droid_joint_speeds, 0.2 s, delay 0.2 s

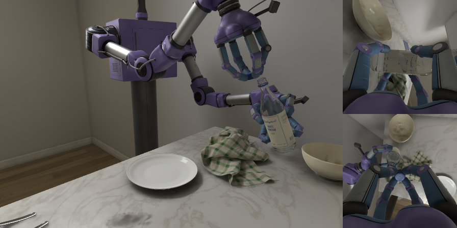R joints 65 -15 66 67 -149 -164, 767 -45 1188, 26 26 -93, -43 -83 -36, 25, tips 0 -22 178, 23 0 177, -1 22 177, -22 0 178. L joints 30 -1 73 85 -65 155, 814 49 1015, 62 -76 -18, 42 13 90, 86, tips 0 54 177, 52 3 178, -3 -52 177, -53 -6 178. Camera 1179 -618 1247, -79 55 -26, 57 82 -2

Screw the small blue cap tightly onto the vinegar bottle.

[0.03, -0.03, -0.04, -0.04, 0.04, -0.01, 0.95, 0.000, 0.000, 0.000, 0.000, 0.000, 0.000, 0.000, 0.000, 0.000, 0.000, 0.000, 0.000, 0.00, 0.00, 0.00, 0.00, 0.00, 0.00, 0.64, 0.000, 0.000, 0.000, 0.000, 0.000, 0.000, 0.000, 0.000, 0.000, 0.000, 0.000, 0.000]
